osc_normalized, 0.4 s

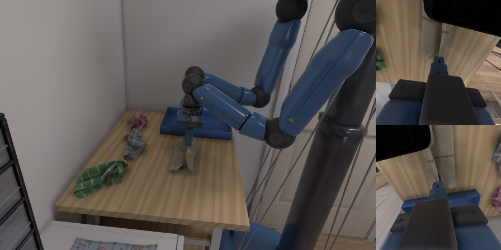R 434 -117 110, 0 0 -100, 100 -10 0, 2. L 443 13 111, 0 0 -100, -100 9 0, 2. Base. Camera 480 828 583, -3 -90 -44, -100 0 6

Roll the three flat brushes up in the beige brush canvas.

[0.251, -0.022, -0.013, 0.000, 0.000, 0.000, 0.90, 0.232, -0.018, -0.018, 0.000, 0.000, 0.000, 1.00, 0.000, 0.000, 0.000]
